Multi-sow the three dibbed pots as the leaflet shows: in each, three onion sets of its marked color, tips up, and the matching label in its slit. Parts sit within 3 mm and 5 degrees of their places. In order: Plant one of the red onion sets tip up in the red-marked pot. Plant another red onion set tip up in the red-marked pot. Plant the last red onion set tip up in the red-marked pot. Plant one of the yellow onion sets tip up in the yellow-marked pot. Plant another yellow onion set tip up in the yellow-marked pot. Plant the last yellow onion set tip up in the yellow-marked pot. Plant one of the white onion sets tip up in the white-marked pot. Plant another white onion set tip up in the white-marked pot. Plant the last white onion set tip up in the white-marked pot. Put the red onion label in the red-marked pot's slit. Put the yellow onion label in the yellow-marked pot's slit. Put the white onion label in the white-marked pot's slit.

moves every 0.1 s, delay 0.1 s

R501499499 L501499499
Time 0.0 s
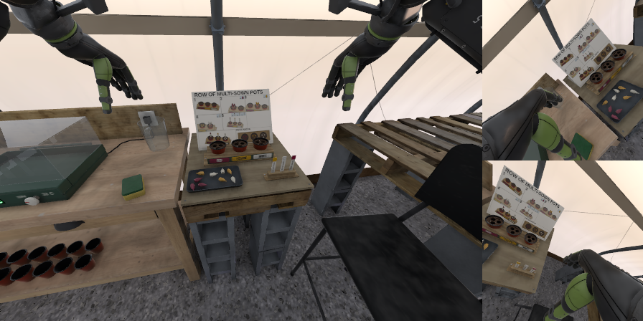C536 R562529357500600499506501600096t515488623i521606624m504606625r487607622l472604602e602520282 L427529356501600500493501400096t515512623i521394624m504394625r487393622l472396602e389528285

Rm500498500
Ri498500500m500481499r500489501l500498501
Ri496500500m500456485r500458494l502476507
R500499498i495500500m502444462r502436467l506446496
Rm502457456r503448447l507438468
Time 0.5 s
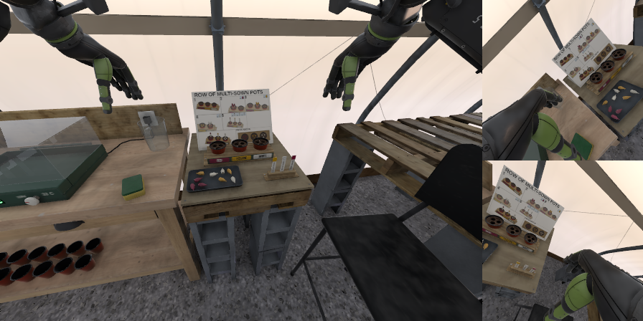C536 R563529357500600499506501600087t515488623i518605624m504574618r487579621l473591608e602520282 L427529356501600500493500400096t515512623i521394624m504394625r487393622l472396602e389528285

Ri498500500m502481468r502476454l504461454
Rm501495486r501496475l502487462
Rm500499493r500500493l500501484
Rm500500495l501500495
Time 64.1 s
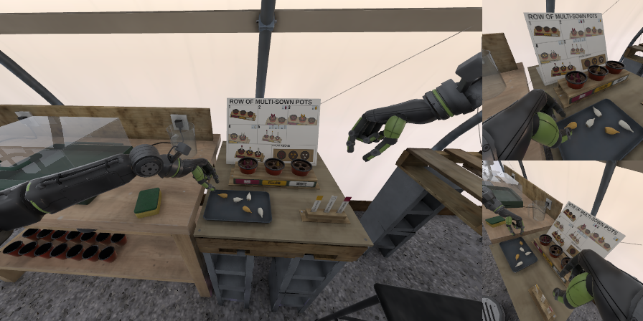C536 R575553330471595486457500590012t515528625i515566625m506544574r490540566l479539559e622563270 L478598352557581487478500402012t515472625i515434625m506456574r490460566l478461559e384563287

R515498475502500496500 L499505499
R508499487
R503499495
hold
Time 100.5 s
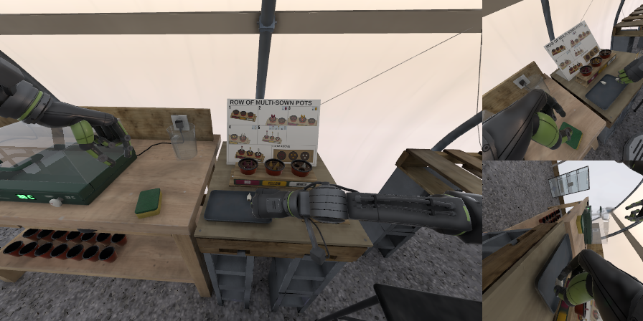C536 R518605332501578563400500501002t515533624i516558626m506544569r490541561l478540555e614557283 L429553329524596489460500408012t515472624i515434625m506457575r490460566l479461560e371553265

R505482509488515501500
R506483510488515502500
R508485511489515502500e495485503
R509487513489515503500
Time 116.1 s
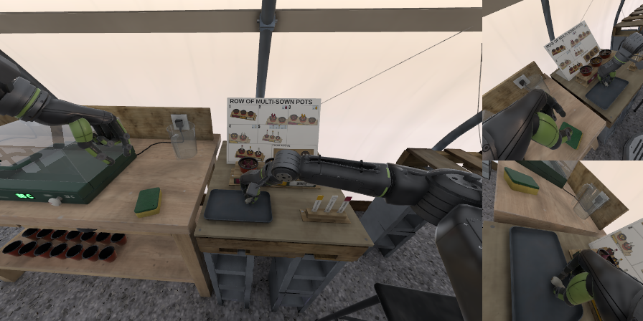C536 R509611347500600500432500573007t515530625i515561627m506543572r490540565l479539559e595556298 L429552329524596489460500408012t515472624i515434625m506457575r490460566l479461560e371552264

Rt500499499i500503499m500500501r500500501
Rt500502499
Ri500499500m500500501
R499498499
R500495499
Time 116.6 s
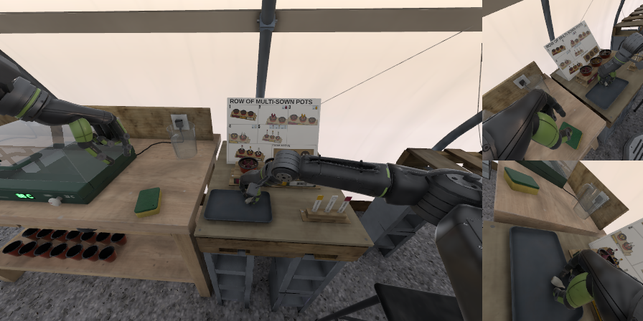C536 R509611347500600500432500573013t515527624i515567626m507543574r490540566l479539559e595556298 L429552329524596489460500408012t515472624i515434625m506457575r490460566l479461560e371552264

R500491499
R500488499
R500487499499500500500e500492500
R501489500496500504500e501494499
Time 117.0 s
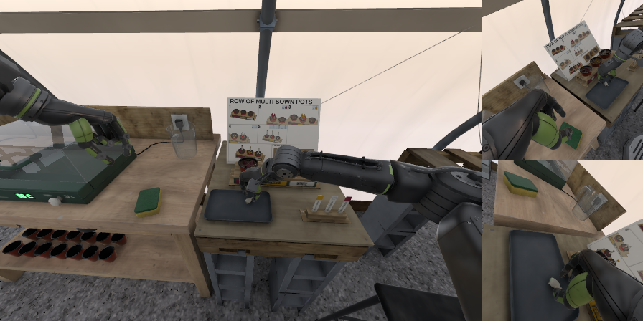C536 R509608347500600500432500573012t515527624i515566626m507543574r490540566l479539559e595555298 L429552329524596489460500408012t515472624i515434625m506457575r490460566l479461560e371552264

R502492502493500507500e505501497
R506495503490500510500
R509495504488500512500
R511497505488500513500
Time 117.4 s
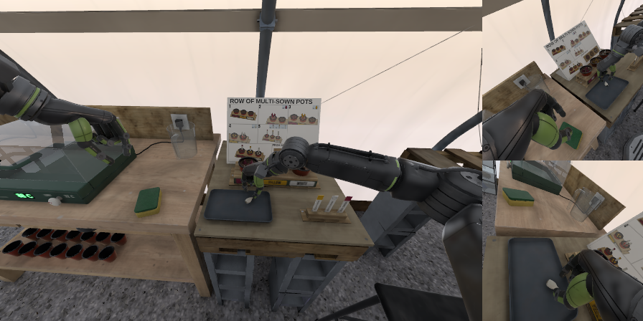C536 R510604347488599488432501573012t515527624i515566626m507543574r490540566l479539559e597555297 L429551329524596489460500408012t515472624i515434625m506457575r490460566l479461560e371552265

R511497506488500513500
R509499505489500511500
R506500502492500509500
R503500500495500505500
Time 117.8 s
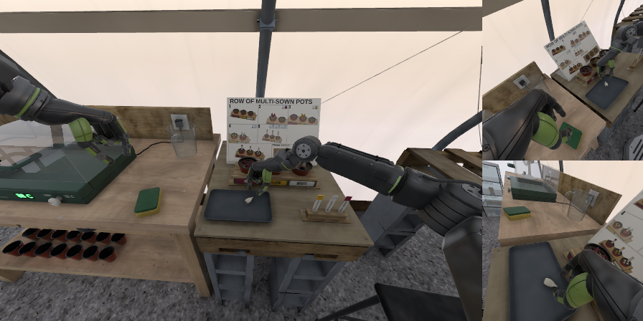C536 R514603349471592472432501573012t515527624i515566626m507543574r490540566l479539559e600561295 L429551329524596489460500408012t515472624i515434625m506457575r490460566l479461560e371552265

hold
hold
R500499499500501500500
hold
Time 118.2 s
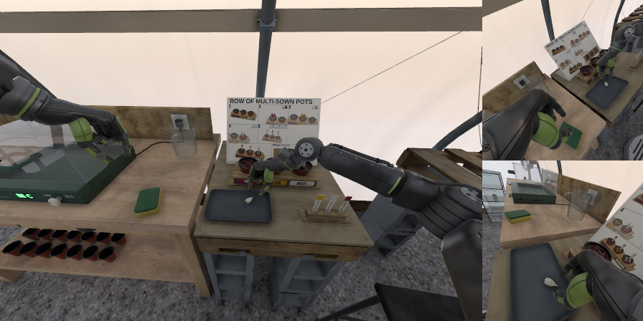C536 R514603349468590470432501573012t515527624i515566626m507543574r490540566l479539559e601563294 L429551329524596489460500408012t515472624i515434625m506457575r490460566l479461560e371552265

R500499499500500500500
hold
hold
R491507495501503501500
R483513491501505501500
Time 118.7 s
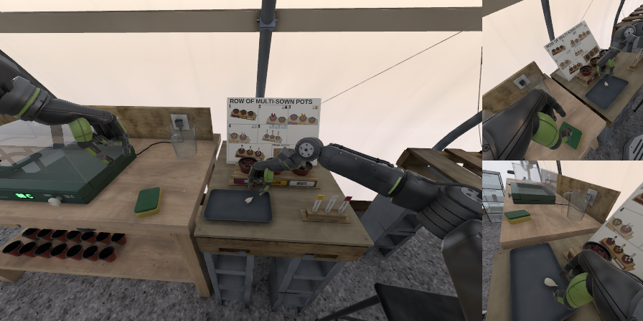C536 R514603349468590470433500574012t515527624i515566626m507543574r490540566l479539559e601563294 L429551329524596489460500408012t515472624i515434625m506457575r490460566l479461560e371552265

R487515492
R495512497
R499509499500501500500
R500505499
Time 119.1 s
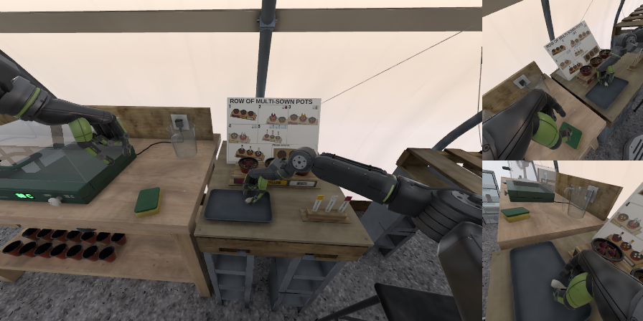C536 R509609347466590472436500576012t515527624i515566626m507543574r490540566l479539559e600566294 L429551329524596489460500408012t515472624i515434625m506457575r490460566l479461560e371552265

hold
hold
Rt500505500i500494500
Rt500510500
Rt500507500i500494500
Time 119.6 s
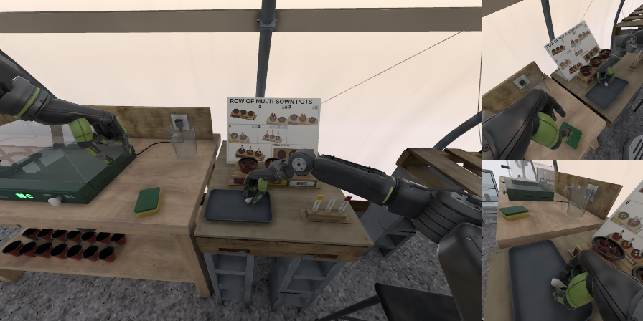C536 R509610347466590472436500577011t515528624i515565626m507543574r490540566l479539559e600566294 L429551329524596489460500408012t515472624i515434625m506457575r490460566l479461560e371552265

Ri501494500
Ri500497499
Rt500503499i501495498m500500498r500500499l500500499
Rt501504498m500500497r500500497l500500498
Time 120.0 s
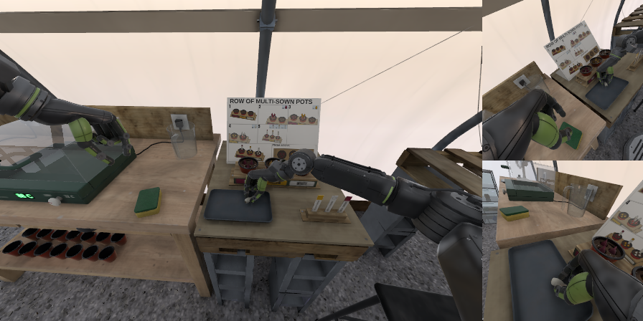C536 R509610347466590472436500577003t515534625i516559626m507543574r490540566l479539559e600566294 L429551329524596489460500408012t515472624i515434625m506457575r490460566l479461560e371552265

Rt501507498i501495499l501500497
Rm500500497r500500497
Rt500506499m500500497r500501498l501501498
Rt500505499r500501498
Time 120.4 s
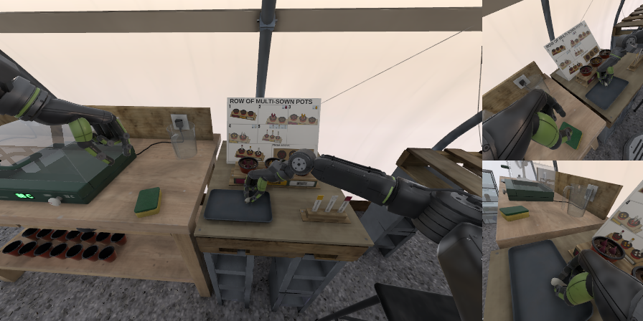C536 R509610347466590472436500577002t515534624i516559626m507544572r490540563l479539557e600566294 L429551329524596489460500408012t515472624i515434625m506457575r490460566l479461560e371552265

hold
R500494499
R500488499501500499500
R499484499504499496500e498484503
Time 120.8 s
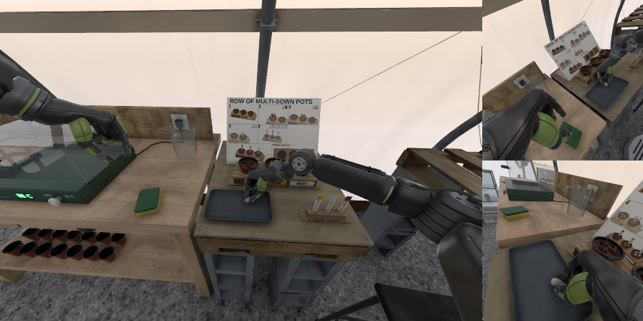C536 R509610347466590472436500577002t515535624i516559626m507544569r490541561l479540556e600566294 L429551329524596489460500408012t515472624i515434625m506457575r490460566l479461560e371552265

R500483499507499492500
R503479500510499489500
R507477501511499487500
R511476503512499486500
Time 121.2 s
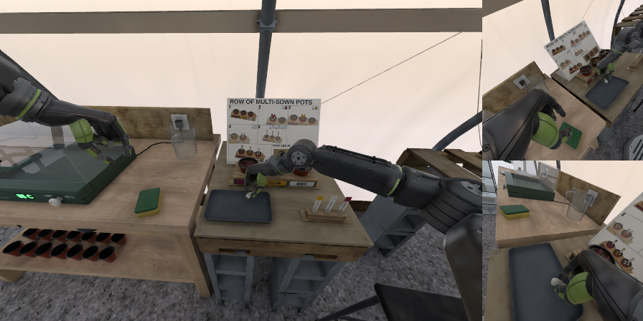C536 R510603348476595480435500576002t515535624i516559626m507544569r490541561l479540556e600558295 L429552329524596489460500408012t515472624i515434625m506457575r490460566l479461560e371552264

R514479505512499486500
R517482507513499486500
R519484507513499486500
R520487507512499486500
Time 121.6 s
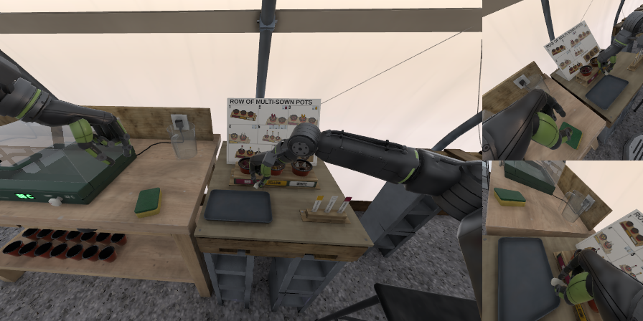C536 R517594351496600498434499575001t515535624i516559626m507544569r490541561l479540556e600549294 L429552329524596489460500408012t515472624i515434625m506457575r490460566l479461560e371552264

R521489508512499486500
R522491509513498486500
R522492509513498487500t502505499m500500499l500500499e505489494
R521493509512499487500
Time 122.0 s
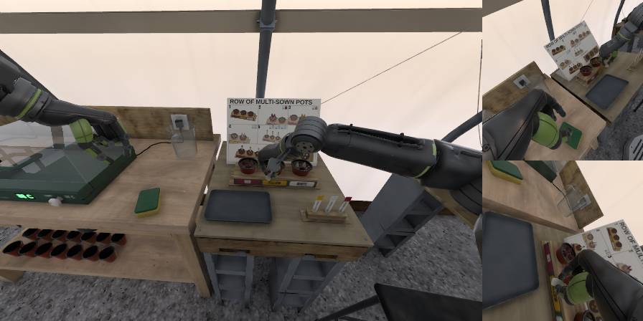C536 R527590355517597516432500574001t515535624i516559626m507544569r490541561l479540556e602543292 L429552329524596489460500408012t515472624i515434625m506457575r490460566l479461560e371552264

R522495509513499486500
R523497509513499486500
R523497509513499487500
R523498509513499487500
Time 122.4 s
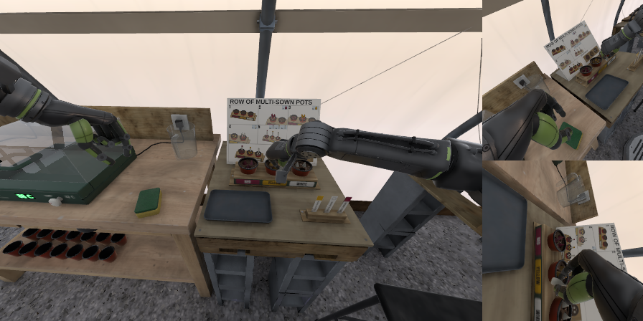C536 R538587360536587534431500572002t516535624i516559626m507544568r490541561l479540555e604541290 L429552329524596489460500408012t515472624i515434625m506457575r490460566l479461560e371552264

R523499510513499487500
R523500510513499487500
R523501509513499487500
R523503509513498487500
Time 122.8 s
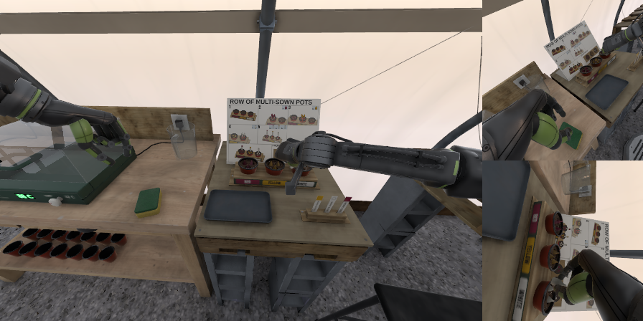C536 R549586366550571550430500571002t516535624i516559626m507544568r490541561l479540555e607542287 L429552329524596489460500408012t515472624i515434625m506457575r490460566l479461560e371552264

R522504509513498488500e507507495
R517505507512499489500
R510505504510499491500
R505504502
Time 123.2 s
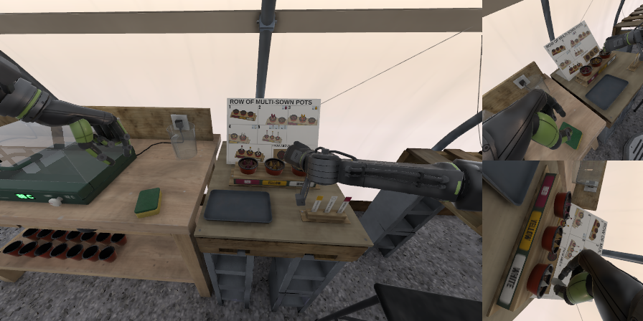C536 R558588370560550562428500570002t516535625i516559626m507544568r490541561l479540555e610545285 L429552329524596489460500408012t515472624i515434625m506457575r490460566l479461560e371552264

R502501500502500498500t499505499
hold
hold
hold
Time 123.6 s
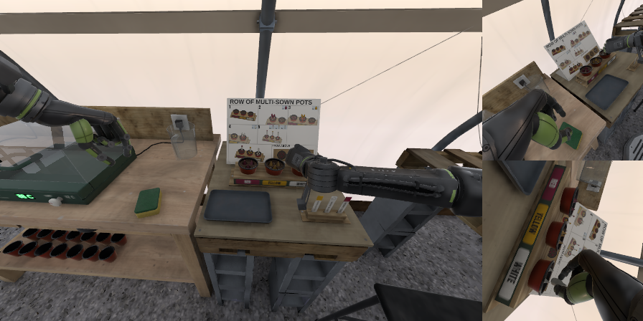C536 R560589371562544565428500569002t516535625i516559626m507544568r490541561l479540555e610547285 L429552329524596489460500408012t515472624i515434625m506457575r490460566l479461560e371552264

R500505498
R500511497
R500513497
R499510498
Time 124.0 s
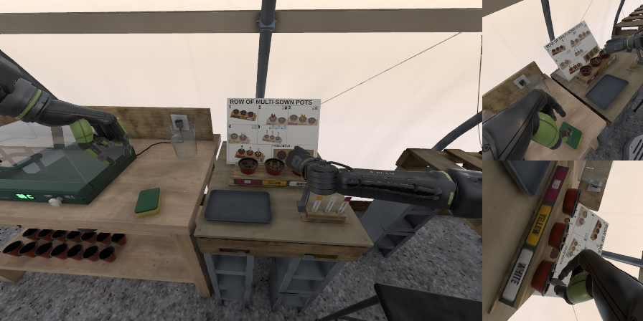C536 R560591370562544565428500569002t515535625i516559626m507544568r490541561l479540555e611548285 L429552329524596489460500408012t515472624i515434625m506457575r490460566l479461560e371552264

R499507499
R500505499
R500504499
R500503499t502505498
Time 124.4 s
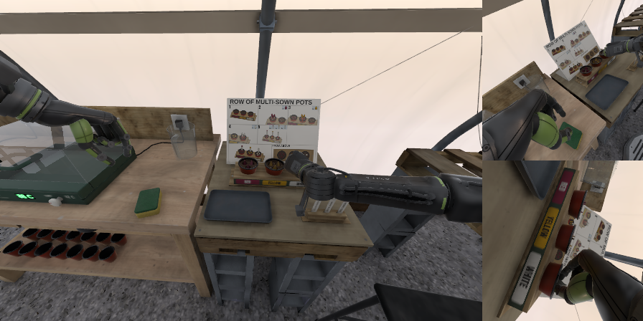C536 R560595370562544565428500569002t515535625i516559626m507544568r490541561l479540555e610550286 L429552329524596489460500408012t515472624i515434625m506457575r490460566l479461560e371552264

hold
hold
hold
Rt503503500i500496499
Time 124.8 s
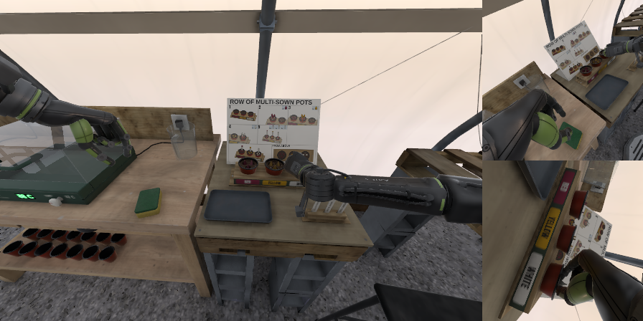C536 R560596370562544565428500569001t514535624i516559626m507544568r490541561l479540555e610551286 L429552329524596489460500408012t515472624i515434625m506457575r490460566l479461560e371552264

Rt501501500i500499500
Rt500499500i500501500
Rt500497500i500503500
Rt501494500i500505500
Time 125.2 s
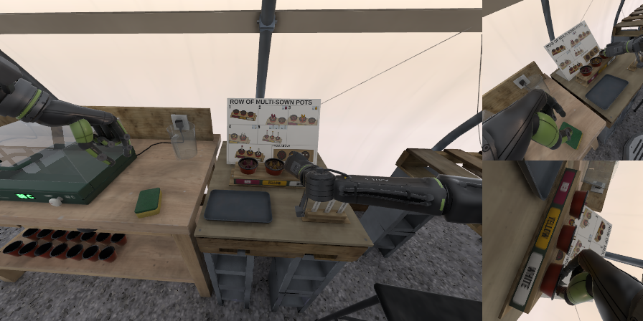C536 R560596370562544565428500569002t513535624i516560626m507544568r490541561l479540555e610551286 L429552329524596489460500408012t515472624i515434625m506457575r490460566l479461560e371552264

Rt502493500i500505499m500500502r500500502l500500502
Rt503492500i499505499m500499503
Rt503492501m500500505
Rt504493501m500499503r500500502l500500502
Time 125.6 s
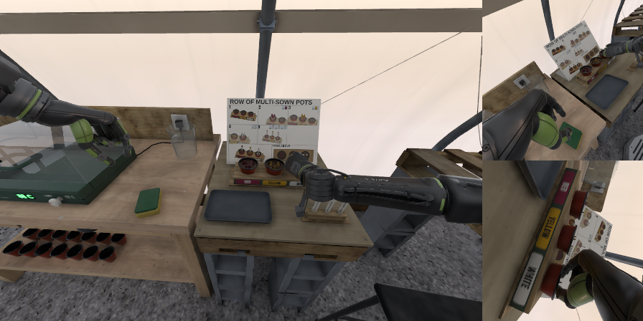C536 R560596370562544565428500569008t512531623i516565625m507543570r490541562l478540556e610551286 L429552329524596489460500408012t515472624i515434625m506457575r490460566l479461560e371552264

R500497498t504495501i500502500m499501503r500499504l501499503
R500492498t504502500i501496499m499500500r500499502l501499502
R500487498t503503500m500501498r500500499l501500499
R500483499500501500500t501504500m500500497r500500497
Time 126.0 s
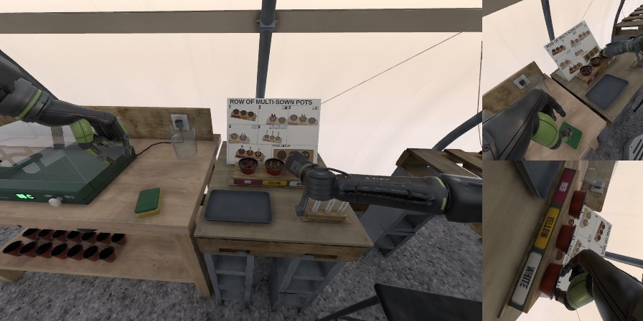C536 R560595370562544565428500569012t514528624i515567625m506543574r490540566l479539559e611550286 L429552329524596489460500408012t515472624i515434625m506457575r490460566l479461560e371552264

R500483498498504503500m500500497r500500497l500500497e497487501
R501485496495508506500t499499501i499500501m500500503r500500502l500500502
R504485490494511509500t499500500m500500503l500500502
R507485484493513510500t499499501m500500504r500500503l500500503
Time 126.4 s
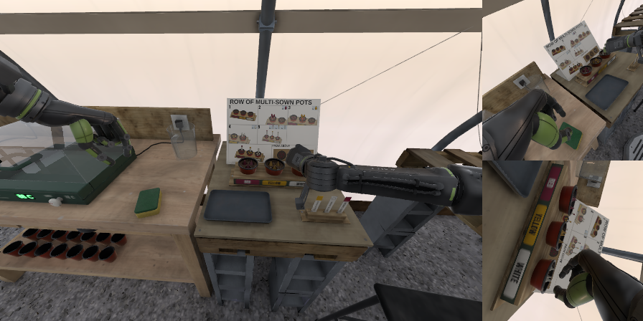C536 R560589370563547561431500572006t516532624i516563624m506543570r490540563l479539557e610546286 L429552329524596489460500408012t515472624i515434625m506457575r490460566l479461560e371552264

R509487480493514511500t500503499i500498499m500500501l500500501
R510489479493514512500t500499500i500499500
R511492479493514512500t500499500
R511493479494514512500i500501501
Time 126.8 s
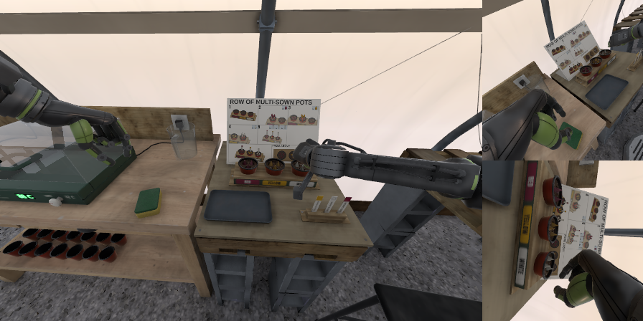C536 R564584361564565541448498586006t515532624i515563625m506543574r490540566l479539559e611543283 L429552329524596489460500408012t515472624i515434625m506457575r490460566l479461560e371552264

R511494478495513512500
R511495478496513512500
R511496478496514513500e509497488
R511496478497514513500
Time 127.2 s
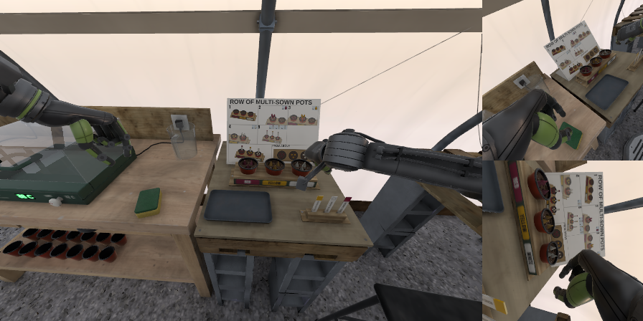C536 R569582351557579523467496594008t515530624i515564626m506543574r490540566l479539559e615542279 L429552329524596489460500408012t515472624i515434625m506457575r490460566l479461560e371552264

R512497478498513513500
R512498478498513513500
R512499477498513513500
R512499477499514513500
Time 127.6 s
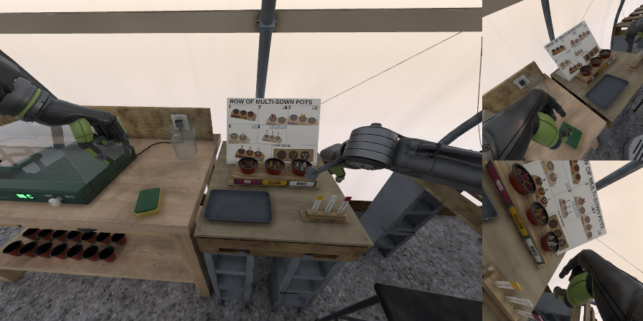C536 R573581341544589510487495599008t515530624i515564626m506543574r490540566l479539559e620542272 L429552329524596489460500408012t515472624i515434625m506457575r490460566l479461560e371552265

R512500477501513513500
R511502478501513513500
R509503483501511511500
R506503489501509509500
